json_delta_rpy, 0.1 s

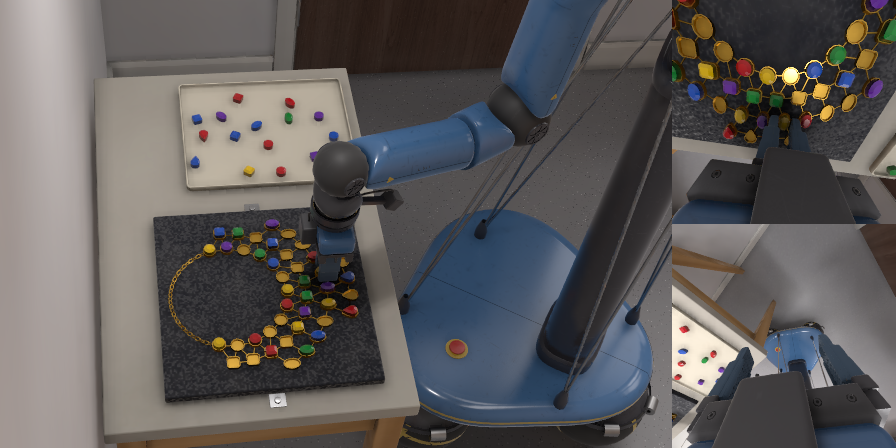R 532 11 141, 0 0 -100, 0 -100 0, 94. L 264 508 31, 0 0 -100, 56 -83 0, 17. Base. Camera -69 1437 1387, 21 -58 -79, -90 -44 9

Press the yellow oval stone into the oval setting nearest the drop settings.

{"left": {"grip": 0.29}}
